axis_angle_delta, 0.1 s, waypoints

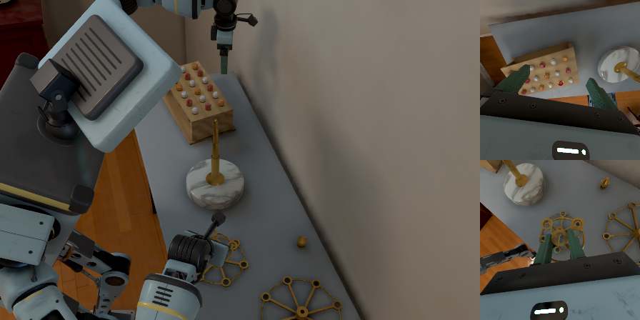R 443 -75 179, 22 60 -77, 94 -35 0, 29. L 432 562 280, 1 0 -100, 0 -100 0, 110. Base. Camera 481 -730 1220, 1 67 -74, 100 3 5

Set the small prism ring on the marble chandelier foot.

right position: -0.8 5.9 5.0; rotation: 0.08 0.03 1.00 1.6; gripper: 0.0
left position: 0.0 -0.1 0.0; rotation: 0.26 0.96 -0.09 0.4
base: 0.0 0.0 0.0
